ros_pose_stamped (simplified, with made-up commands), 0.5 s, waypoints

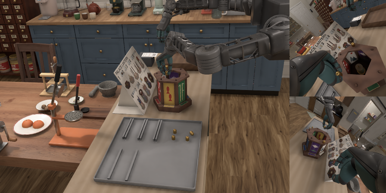R 574 -410 296, 0 0 -100, 50 87 0, 28, tips 15 26 124, 24 68 125, 6 69 125, -10 41 66. L 545 -35 243, -9 9 -99, -79 60 12, 9, tips 15 -33 124, 24 -56 125, 6 -57 125, -10 -43 56. Base. Camera 435 1578 988, 13 -87 -48, -99 -11 -7
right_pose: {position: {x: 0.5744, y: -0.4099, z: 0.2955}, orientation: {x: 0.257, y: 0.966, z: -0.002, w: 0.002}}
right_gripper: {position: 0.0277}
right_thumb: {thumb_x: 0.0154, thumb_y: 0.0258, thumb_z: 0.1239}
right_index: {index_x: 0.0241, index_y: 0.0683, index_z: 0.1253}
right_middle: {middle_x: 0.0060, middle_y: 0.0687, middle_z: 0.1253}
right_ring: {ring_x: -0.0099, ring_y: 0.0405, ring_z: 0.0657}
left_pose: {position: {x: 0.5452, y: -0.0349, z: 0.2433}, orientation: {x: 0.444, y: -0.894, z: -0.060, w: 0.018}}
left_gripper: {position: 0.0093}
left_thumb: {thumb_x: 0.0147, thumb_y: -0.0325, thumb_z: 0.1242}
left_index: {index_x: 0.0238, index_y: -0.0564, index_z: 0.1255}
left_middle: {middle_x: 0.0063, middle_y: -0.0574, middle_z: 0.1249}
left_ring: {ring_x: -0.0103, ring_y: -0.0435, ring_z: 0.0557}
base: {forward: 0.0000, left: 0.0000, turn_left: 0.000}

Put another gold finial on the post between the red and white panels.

right_pose: {position: {x: 0.5740, y: -0.4093, z: 0.2956}, orientation: {x: 0.257, y: 0.966, z: -0.001, w: 0.002}}
right_gripper: {position: 0.0271}
right_thumb: {thumb_x: 0.0154, thumb_y: 0.0254, thumb_z: 0.1240}
right_index: {index_x: 0.0241, index_y: 0.0674, index_z: 0.1252}
right_middle: {middle_x: 0.0061, middle_y: 0.0680, middle_z: 0.1254}
right_ring: {ring_x: -0.0099, ring_y: 0.0402, ring_z: 0.0654}
left_pose: {position: {x: 0.6040, y: -0.1173, z: 0.2410}, orientation: {x: 0.445, y: -0.896, z: -0.008, w: 0.000}}
left_gripper: {position: 0.0000}
left_thumb: {thumb_x: 0.0163, thumb_y: -0.0447, thumb_z: 0.1208}
left_index: {index_x: 0.0220, index_y: -0.0483, index_z: 0.1225}
left_middle: {middle_x: 0.0060, middle_y: -0.0532, middle_z: 0.1231}
left_ring: {ring_x: -0.0103, ring_y: -0.0436, ring_z: 0.0557}
base: {forward: -0.0001, left: -0.0006, turn_left: 0.000}
